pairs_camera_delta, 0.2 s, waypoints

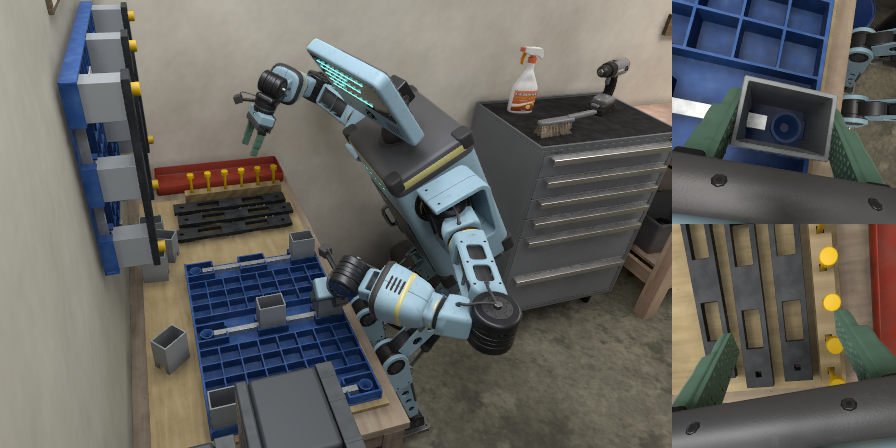R -273 -247 1679, -39 84 37, -41 -52 75, 80. L -20 178 1332, -24 32 92, 95 -14 29, 64. Base. Camera 974, 5 -83 -56

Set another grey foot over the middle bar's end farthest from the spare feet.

R: position x=+0 y=+0 z=+0 | L: position x=+0 y=+3 z=+2 rotation rx=+0.1 ry=+0.0 rz=-0.1 grip=-8 | base forward=+0 left=+0 turn_left=+0.0
